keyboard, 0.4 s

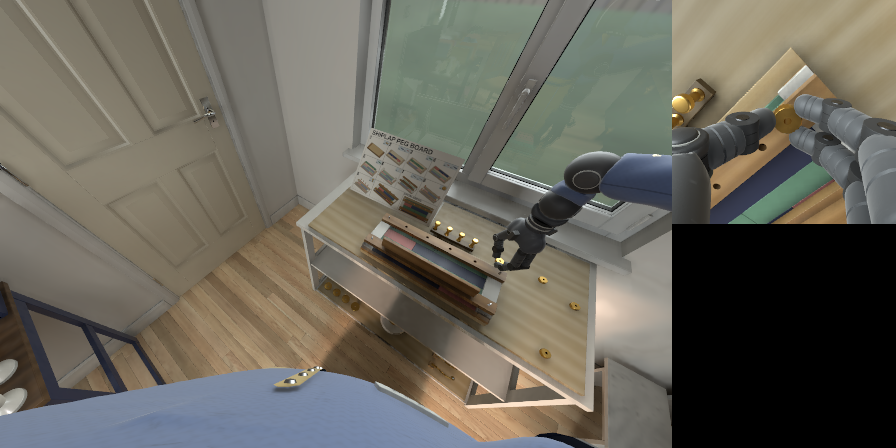R 555 660 401, 0 100 1, 8 1 -100, 13, tips 0 -19 176, 15 18 178, -15 16 178. Base. Camera 1514, 0 76 65, 100 1 0

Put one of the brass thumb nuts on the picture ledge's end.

> a52 s92 q14 x13 thumb 0 1 0 index 0 -1 0 middle 0 -1 0
